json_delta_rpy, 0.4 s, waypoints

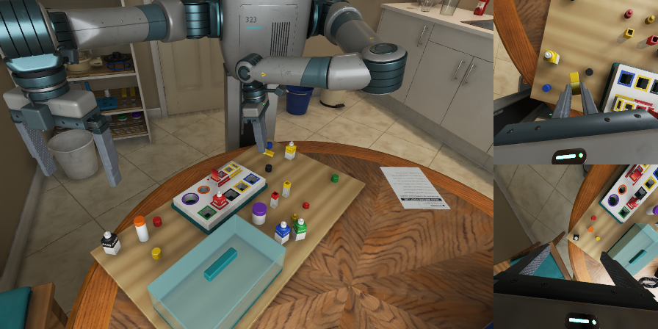R 647 -480 1014, 0 0 -100, 35 94 0, 128. L 344 -48 833, 9 17 -98, 89 -45 0, 21. Camera 1129 -252 1382, -78 15 -61, 17 99 3

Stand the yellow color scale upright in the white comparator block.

{"right": {"position": {"x": -0.1, "y": 0.4, "z": 0.3}}, "left": {"position": {"x": 26.5, "y": -32.9, "z": 20.7}, "rotation": {"roll": -29.4, "pitch": 14.2, "yaw": 22.7}, "grip": 0.09}}
